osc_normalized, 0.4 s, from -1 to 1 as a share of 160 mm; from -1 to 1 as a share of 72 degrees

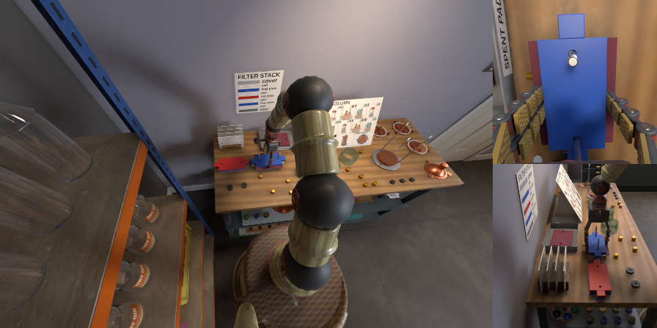R 583 -166 55, -1 0 -100, -98 22 1, 81. Base. Camera 45 166 925, 52 -19 -83, -34 -94 0

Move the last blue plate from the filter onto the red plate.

[-0.004, 0.001, 0.227, 0.000, 0.000, 0.000, -0.12, 0.000, 0.000, 0.000]
